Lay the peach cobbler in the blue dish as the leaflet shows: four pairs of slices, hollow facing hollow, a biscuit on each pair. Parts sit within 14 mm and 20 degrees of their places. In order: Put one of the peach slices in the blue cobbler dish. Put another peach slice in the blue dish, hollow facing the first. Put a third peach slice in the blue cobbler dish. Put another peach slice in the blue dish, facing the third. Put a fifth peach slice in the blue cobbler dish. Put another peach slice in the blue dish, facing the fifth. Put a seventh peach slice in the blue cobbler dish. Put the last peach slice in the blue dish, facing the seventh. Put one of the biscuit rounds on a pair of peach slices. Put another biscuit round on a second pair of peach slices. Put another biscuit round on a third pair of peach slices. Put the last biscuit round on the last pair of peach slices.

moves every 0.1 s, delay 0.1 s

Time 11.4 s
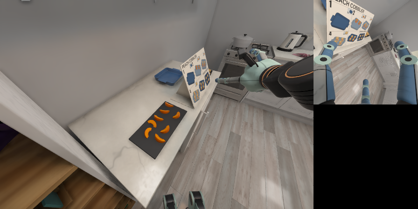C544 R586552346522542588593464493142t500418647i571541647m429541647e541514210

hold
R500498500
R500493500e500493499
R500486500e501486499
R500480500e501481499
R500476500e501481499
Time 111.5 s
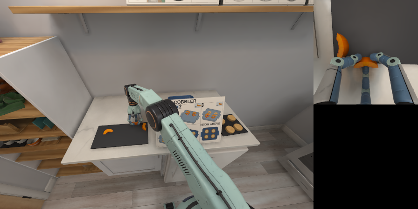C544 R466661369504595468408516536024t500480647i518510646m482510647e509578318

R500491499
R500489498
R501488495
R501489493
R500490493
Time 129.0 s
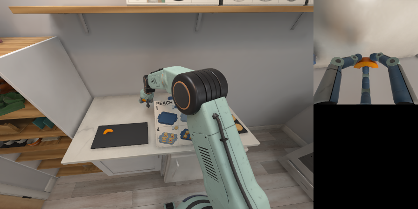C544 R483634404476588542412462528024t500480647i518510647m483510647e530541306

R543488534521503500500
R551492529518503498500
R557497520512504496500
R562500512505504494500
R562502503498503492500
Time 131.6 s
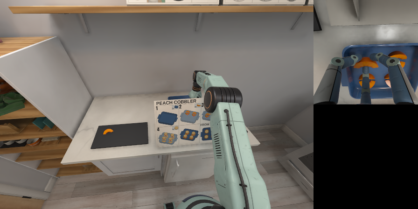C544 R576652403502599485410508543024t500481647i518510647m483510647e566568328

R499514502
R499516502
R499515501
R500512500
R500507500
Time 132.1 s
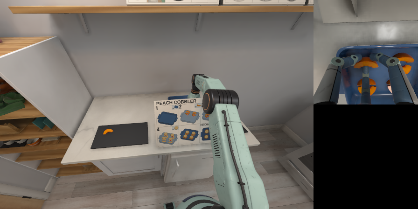C544 R576659403502599485410508543024t500481647i518510647m483510647e566572329

R500503500t500501499i498499499m503498498
Rt500497500i502502500m499501499
Rt500495500i504503500m496502500
Rt500495500i504503500m495503500
hold
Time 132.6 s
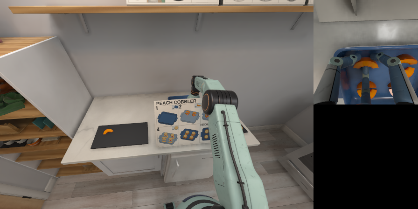C544 R576661403502599485410508543028t500478647i519511647m482510646e566573330

Rm496503500
Rm496502501
hold
hold
R499494501
R496487502502500500500t500497500i502502500m495503501
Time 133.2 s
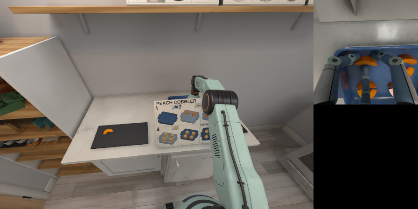C544 R576661403502599485410508543035t500474646i522513647m478513646e566573330

R488479506506501499500m498502500
R479474510510502499500i502501500m499500500
R466471515516503499500m501499500
R457472517520504500500
R451474515521505502500
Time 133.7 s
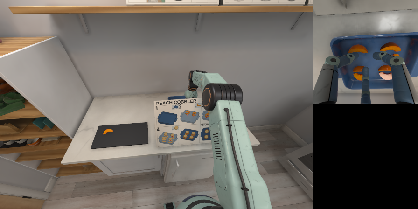C544 R567650408503600501411502546041t500472646i524514647m475514647e560560325

R449477512520505504500
R447479510520505506500
R446481507520504507500
R443483505518504509500
R442485503516504511500
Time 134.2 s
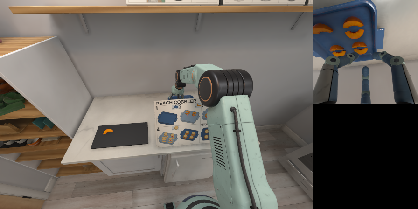C544 R538638416497593538417477550041t500471646i525514647m475514647e549543313

R442488501514504512500
R441490498512504513500
R439492495509503513500
R438494492506503514500
R439496488503503514500
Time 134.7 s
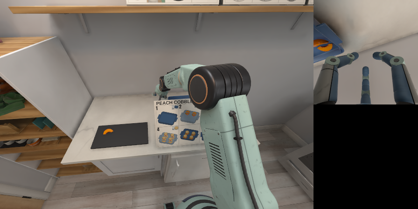C544 R505631416482578560429448547040t500471646i525514647m475514647e539538306

R440498484499502513500
R440500479496502512500
R443502476493502510500
R445504473490502508500
R445506469488503506500
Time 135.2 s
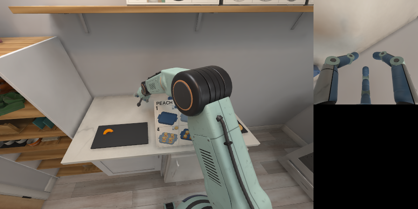C544 R473630406469575559445435553041t500471646i525514647m475514647e528539303

R448508466486504504500
R450509463484504502500
R453511462483504500500
R456512461483504498500
R459514460484505496500
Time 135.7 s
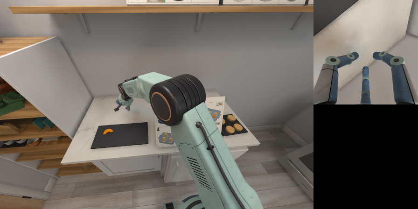C544 R445635387468586539454450573041t500471646i525514647m475514647e515544300

R461516458484506494500
R464518456484506492500
R468519456485506490500
R475520462487505491500
R481520468490504492500
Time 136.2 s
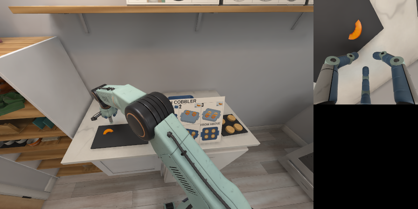C544 R425644362484598515459479589041t500471646i525514647m475514647e498557298

R490516481495503495500
R495512490497501498500
R499506497
R499503499
R500501500500500500500
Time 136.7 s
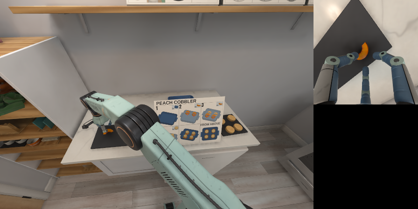C544 R420651352493600506461492592041t500471646i525514647m475514647e491566297

R500501500
hold
hold
R500502501
R500504502
R500508503500499500500
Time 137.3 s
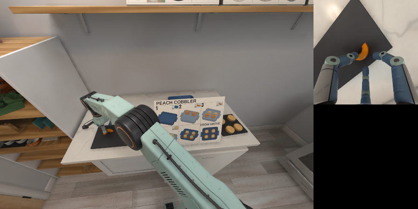C544 R419652352493600506461492592041t500471646i525514647m475514647e491567297

R500512504500498499500
R500514503
R500514502
R500510501
R500507500
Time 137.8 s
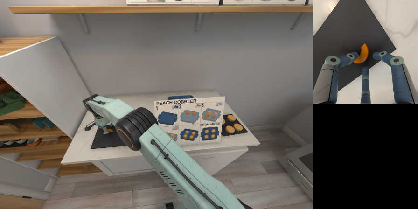C544 R420658354494600505460493591041t500471646i525514647m475514647e490571299

hold
hold
hold
Rt500505500i495498500m505497500
hold
Rt500505500i495497500m505497500
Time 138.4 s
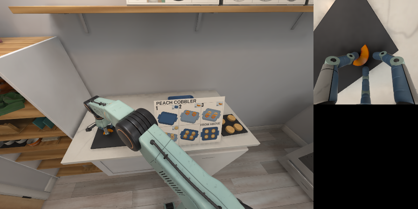C544 R420660354493600505460492591038t500473646i524514647m476513647e490572299

Rt500505500i495497500m505497500
Rt500505500
Rt500502499i497498498m504498498
Rt500499500i499499499m502499499
Rt500501500i500499500m500501500
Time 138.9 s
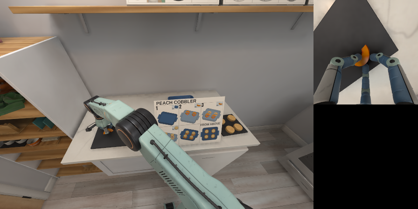C544 R420660354493600505460492591022t500480646i517510646m483509647e490572299

Ri499499500m502499500
Rm502499499
Ri498499499m503498499
Rt500502499
hold
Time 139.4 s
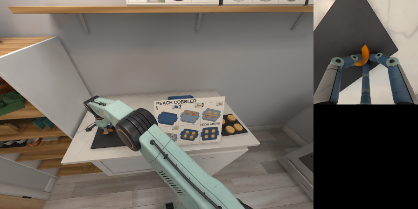C544 R420660354493600505460492591020t500481646i516509646m485509646e490572299

R501500500501497500500
R502501501501492500500
R505501501501486499500
R509501501501482498500
R514500500501477498500
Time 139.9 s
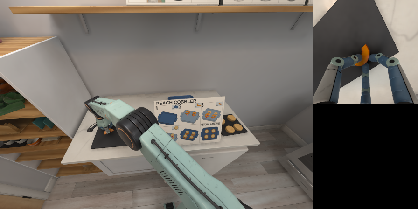C544 R421660354493600506449492586018t500482646i515509645m486508646e490571299

R518501499501473498500
R520501500501469498500i499499500
R521501501501468497500
R521501501502469497500
R521501501501469498500
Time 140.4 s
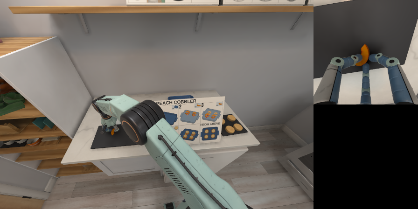C544 R429660354494600504416492554018t500482646i515509646m486508646e495563300

R521501502501469498500
R521501503501468497500
R521501504501468497500
R521501505501469498500
R522501505501469498500
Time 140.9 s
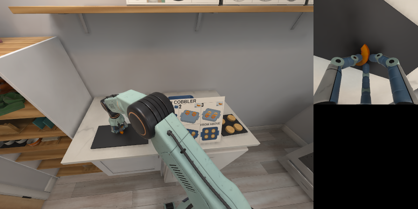C544 R442660355496600503401496490018t500482646i515509646m487508646e501557300

R522501505501469498500
R522501507500469498500
R522501507500469498500
R523501508501469498500
R523500509501469498500
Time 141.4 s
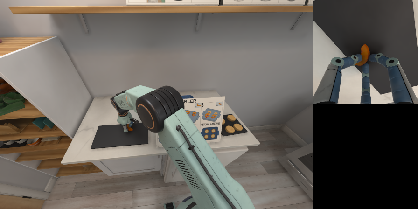C544 R454660359497600502423499437018t500482646i515509646m487508646e507552302

R522501510500470498500
R522501511500470498500
R522501511500471498500
R522501511500470498500
R521500511500472499500
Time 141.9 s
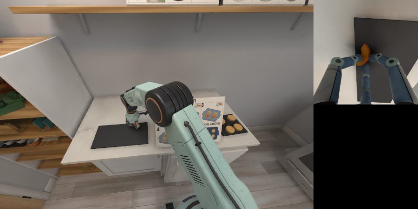C544 R466660364499600501469500405018t500482646i515509646m487508646e513551305

R517500510500476499500
R513501509500483499500
R507501505500490500500
R504501503500495500500
R502501502500498499500
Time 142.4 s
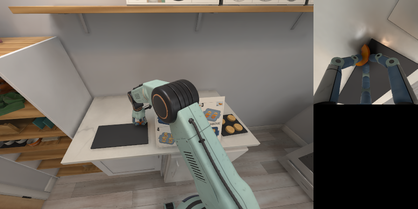C544 R474660368499600500508500400018t500482646i515509646m487508646e517550307

R500501501500499500500
hold
R500500500
hold
hold
